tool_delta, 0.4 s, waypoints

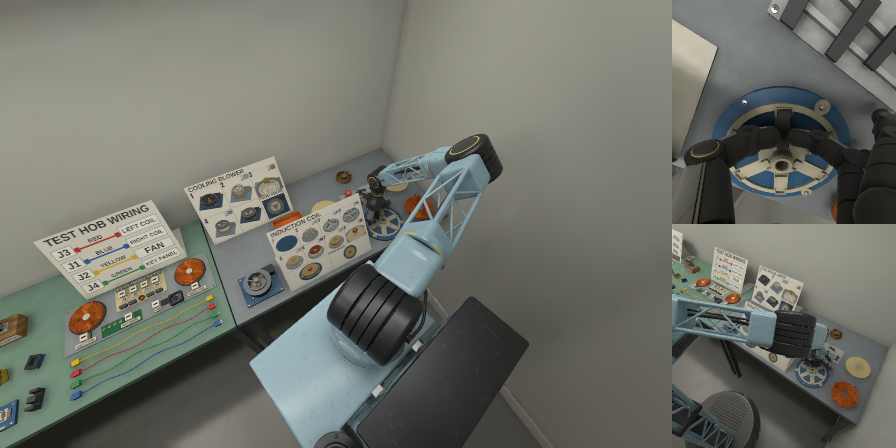R 196 1106 825, 3 100 1, 51 -2 86, 8, tips 0 -17 158, 30 114 165, 0 14 160, -30 114 165. Base. Camera 1132, 0 82 57, 100 0 0

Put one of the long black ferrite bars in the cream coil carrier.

R498500502500500500492t500501499i500500500m500498499r500501499 B500500500
